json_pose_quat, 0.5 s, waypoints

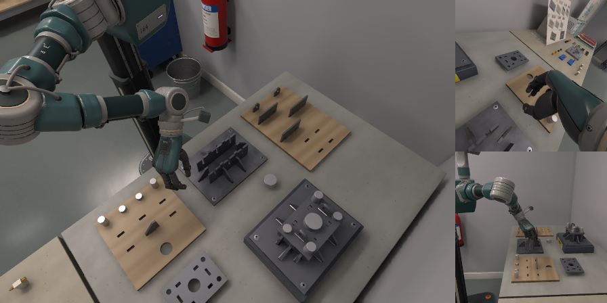R 438 -305 976, 28 -2 -96, 17 -98 7, 25, tips 15 27 124, 24 67 125, 7 67 125, -10 40 65, -22 40 58. Base. Camera 730 -512 1641, -30 44 -84, 85 53 -2
{"arm": {"position": [0.438, -0.305, 0.976], "rotation": [0.024, 0.986, 0.088, 0.140], "gripper": 0.025, "thumb": [0.015, 0.027, 0.124], "index": [0.024, 0.067, 0.125], "middle": [0.007, 0.067, 0.125], "ring": [-0.010, 0.040, 0.065], "little": [-0.022, 0.040, 0.058]}, "base": [0.000, 0.000, 0.000]}

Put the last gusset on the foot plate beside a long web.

{"arm": {"position": [0.431, -0.403, 0.960], "rotation": [-0.015, 0.912, 0.383, 0.146], "thumb": [0.015, 0.026, 0.124], "ring": [-0.010, 0.040, 0.067], "little": [-0.021, 0.040, 0.059]}}
